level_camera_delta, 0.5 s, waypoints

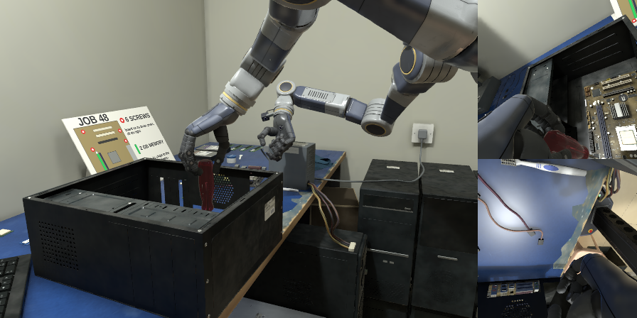R 71 239 1102, -65 24 -73, 50 85 -16, 8, tips 18 31 106, 18 63 108, 7 44 74, -10 40 66, -21 39 59. L -69 199 750, -1 100 -1, 100 1 -2, 22, tips 16 -30 124, 22 -66 125, 4 -68 125, -12 -59 120, -28 -65 109. Base. Camera 411, 0 24 97, 100 2 0

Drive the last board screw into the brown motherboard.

R500500501500500500501t500500500i501499500m500500500r500500500l500500500 L498501500500381500484t504463482i498518494m501518492r500499501l500499500 B500500501
